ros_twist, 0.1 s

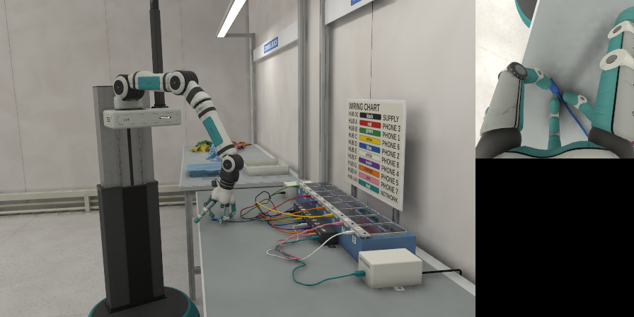R 549 197 856, -26 -19 -95, 77 56 -32, 28, tips 0 -23 132, 111 -36 131, 13 17 132, -13 17 132, -113 -36 129. Base. Camera 1995 -510 1366, -86 48 -16, 49 87 -3

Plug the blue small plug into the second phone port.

twist: {linear: {x: 0.001, y: 0.004, z: 0.000}, angular: {x: 0.00, y: 0.00, z: 0.00}}
gripper: {position: 0.016}
thumb: {thumb_x: 0.000, thumb_y: 0.031, thumb_z: 0.000}
index: {index_x: 0.000, index_y: 0.000, index_z: 0.000}
middle: {middle_x: -0.020, middle_y: -0.030, middle_z: 0.001}
ring: {ring_x: 0.020, ring_y: -0.020, ring_z: 0.000}
little: {little_x: 0.000, little_y: 0.000, little_z: 0.000}
cmd_vel: {linear: {x: 0.000, y: 0.000}, angular: {z: 0.00}}
